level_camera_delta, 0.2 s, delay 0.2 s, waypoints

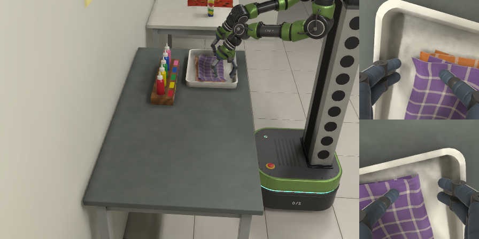R 232 985 2024, 0 100 0, 98 0 -20, 57, tips 0 -39 146, 12 36 147, -12 35 147. L 217 986 1802, 0 100 0, -100 0 -8, 57, tips 0 39 145, 12 -35 147, -12 -36 147. Base. Camera 1022, 0 57 82, 100 0 0

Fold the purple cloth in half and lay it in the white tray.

R504464500500500500502t500500500i500503500m500504500 L504463501500500500503t500500500i500497499m500497499 B500500500
